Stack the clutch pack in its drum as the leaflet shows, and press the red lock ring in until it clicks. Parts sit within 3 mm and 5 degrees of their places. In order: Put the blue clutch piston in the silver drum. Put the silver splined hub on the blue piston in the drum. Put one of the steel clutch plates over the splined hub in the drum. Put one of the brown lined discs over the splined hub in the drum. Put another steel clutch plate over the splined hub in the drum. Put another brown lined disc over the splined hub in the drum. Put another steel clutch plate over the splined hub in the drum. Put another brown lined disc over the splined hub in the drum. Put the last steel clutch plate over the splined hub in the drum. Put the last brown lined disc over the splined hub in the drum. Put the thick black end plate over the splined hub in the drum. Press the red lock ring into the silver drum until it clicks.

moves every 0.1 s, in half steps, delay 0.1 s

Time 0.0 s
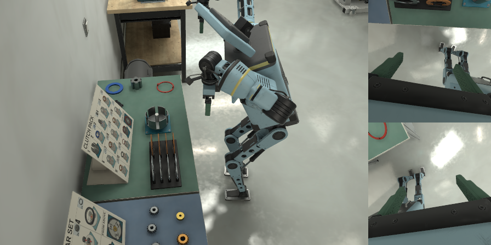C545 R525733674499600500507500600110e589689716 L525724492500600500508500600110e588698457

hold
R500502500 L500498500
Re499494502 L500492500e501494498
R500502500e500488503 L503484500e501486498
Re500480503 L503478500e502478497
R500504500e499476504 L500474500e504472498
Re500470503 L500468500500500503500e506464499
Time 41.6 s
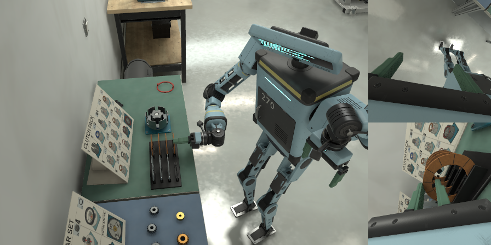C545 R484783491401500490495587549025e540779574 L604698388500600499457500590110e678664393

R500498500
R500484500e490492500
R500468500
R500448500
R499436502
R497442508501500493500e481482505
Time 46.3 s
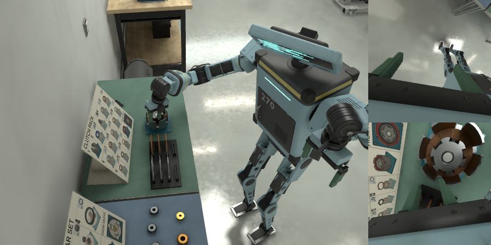C545 R461781525475597496579523557039e520754583 L604698388500600499457500590110e678664393

R547472430496500535500
R547470430496500535500
R546468432497500536500
R546468432496500538500
R544468430496500538500e501510460
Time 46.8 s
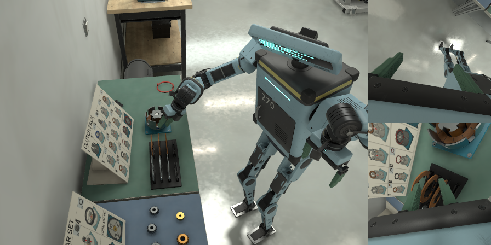C545 R473773507444582493566550556039e523760579 L604698388500600499457501590110e678664392

R544470430497500536500e498506453
R541474431497500536500e500508447
R537484430496500538500e505512445
R527492430496500538500e509512446
R520500429497500536500e510510445
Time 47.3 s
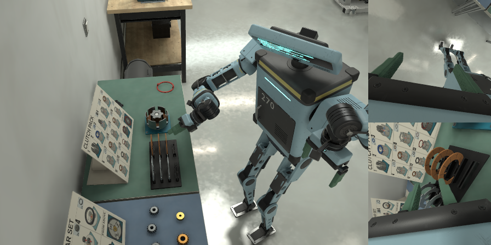C545 R484767488419558491545571554039e524762566 L604698388500600499457501590110e678664392

R515512428497500536500e513510447
R510522429496500538500e518514448
R502530428496500538500e520514448
R496538426496500538500e524514443
R495542425496500538500e528512438
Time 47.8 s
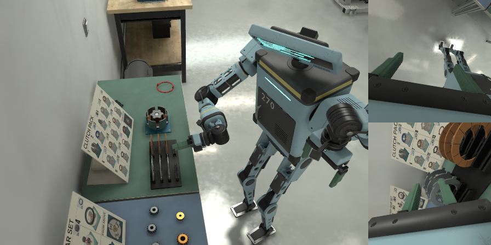C545 R486772468404527491518584552039e528766551 L604698388500600499457501590110e678664393

R495542428497498536500e530508435
R496534444498498529500e529504444
R497524462498500519500e522502459
R498514480498500509500
hold
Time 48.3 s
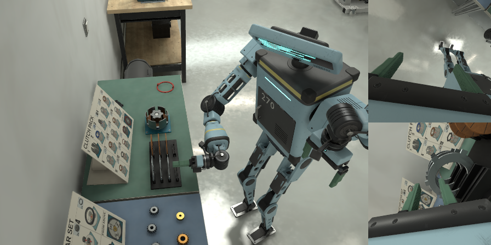C545 R485780453400500491496587550039e535767535 L604698387500600499457501590110e678664393

hold
hold
hold
hold
R488502499
R476504499498500499500
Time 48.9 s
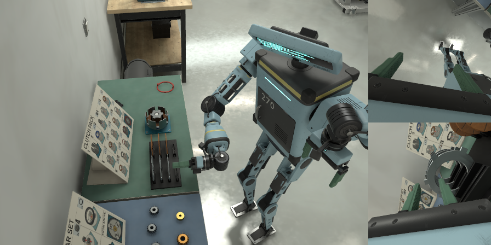C545 R485780453400500490495587550039e536768534 L604698388500600499457500590110e678664393

R473502499
R476502499500500500473
R486500499
R496498499
hold
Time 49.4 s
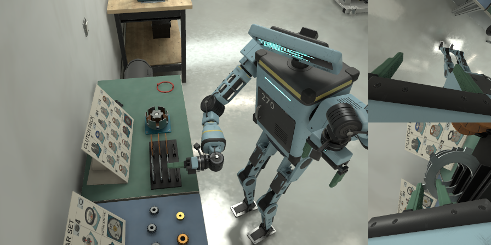C545 R480781453400500490495587549026e535766534 L604698388500600499457500590110e678664393

hold
R500500500
R500498500
R500486500
R500468500
R501446498
R502434501501500498500e478476506
